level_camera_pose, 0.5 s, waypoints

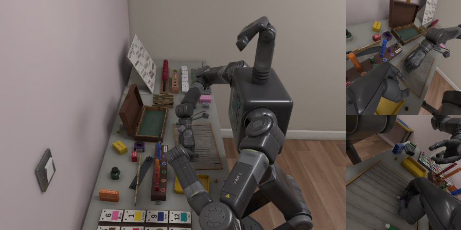R 103 972 1098, 7 100 -6, 5 -6 -100, 3, tips 18 34 106, 18 60 108, 6 43 74, -10 40 66, -21 39 60. L 100 845 955, 73 52 45, 68 -43 -60, 11, tips 15 -28 125, 16 -65 126, 7 -44 74, -10 -40 66, -21 -39 60. Base. Camera 980, 1 56 83, 100 -2 0
R526743524507600494505494400003t500500500i500500500m500500500r500500500l500500500 L525711489573552545568457440011t500500500i500500500m500500500r500500500l500500500 B500500500

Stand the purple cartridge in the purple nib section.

R526744524507600494505494400003l500500499 Ll501500500
